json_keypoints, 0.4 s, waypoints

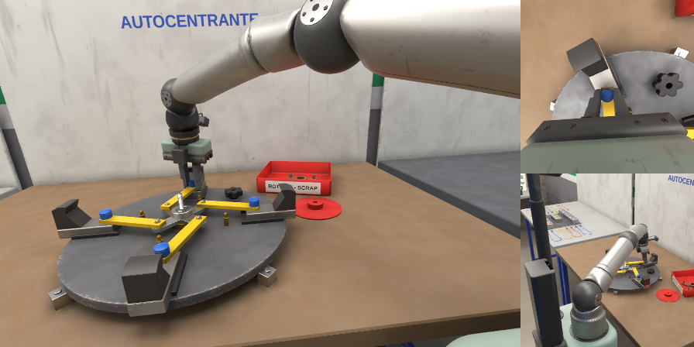R 637 459 71, 17 2 -99, -33 -94 -7, 22. Camera -4 332 287, 95 -8 -30, -9 -99 -5
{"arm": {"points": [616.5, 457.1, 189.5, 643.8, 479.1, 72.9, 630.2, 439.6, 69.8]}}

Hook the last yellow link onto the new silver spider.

{"arm": {"points": [616.5, 457.1, 188.6, 646.3, 486.2, 72.5, 627.7, 432.5, 68.2]}}
